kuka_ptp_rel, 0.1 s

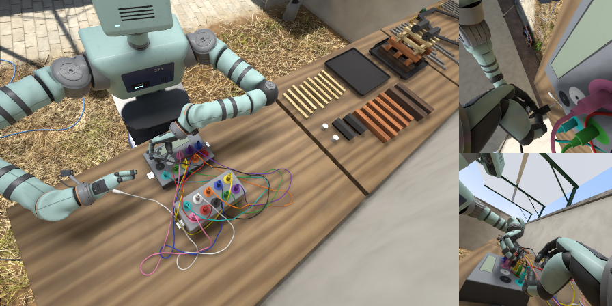R joints 82 90 -77 107 -8 63 77, 475 -179 930, -22 74 -64, 31 68 67, 10, tips 14 23 90, 15 56 91, 6 36 62. L joints 93 48 -67 124 -131 38 132, 462 -98 915, 67 -51 -54, 61 80 0, 1, tips 16 -29 90, 16 -47 91, 5 -38 53. Torso joints 120. Base. Camera 796 -108 1584, -35 33 -88, 47 87 14

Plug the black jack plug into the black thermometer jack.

R: PTP_REL {A1 -0.03, A2 -0.01, A3 0.00, A4 -0.05, A5 -0.01, A6 0.06, A7 -0.04}
R: GRIP(10.9)
L: PTP_REL {A1 -0.54, A2 -0.29, A3 -0.11, A4 -0.07, A5 -0.67, A6 0.01, A7 0.02}
L: GRIP(0.0)
L: SET_thumb({thumb_x -0.5, thumb_y 2.4, thumb_z 1.8})
L: SET_index({index_x -0.7, index_y -1.5, index_z 1.5})
